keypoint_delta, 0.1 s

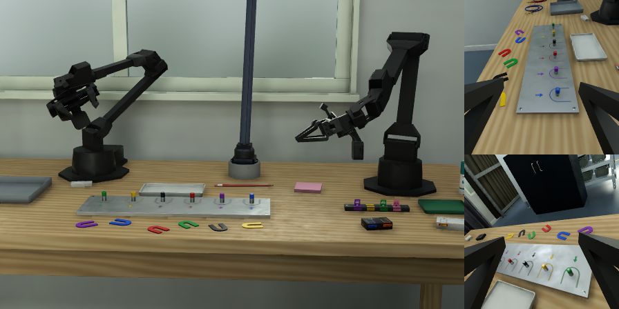R -412 325 1929, 49 25 -83, -84 38 -38, 64. L 179 371 1781, -91 42 -3, 4 15 99, 66. Camera 562, 0 23 97, 100 0 0

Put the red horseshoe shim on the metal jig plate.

R513512476495504502524500511 L500500500
